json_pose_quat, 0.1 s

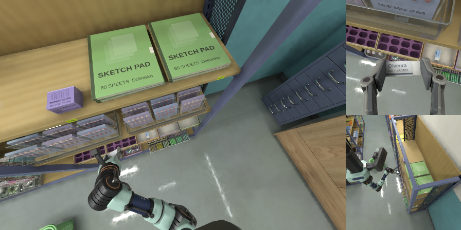R 379 247 744, 61 17 -77, 27 -96 0, 54. Base. Camera 253 -18 1355, 34 -12 -93, -32 -95 0
{"arm": {"position": [0.379, 0.247, 0.744], "rotation": [0.047, -0.932, -0.128, -0.335], "gripper": 0.054}, "base": [0.000, 0.000, 0.000]}

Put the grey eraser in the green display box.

{"arm": {"position": [0.378, 0.205, 0.709], "rotation": [0.032, -0.935, -0.105, -0.338], "gripper": 0.045}}
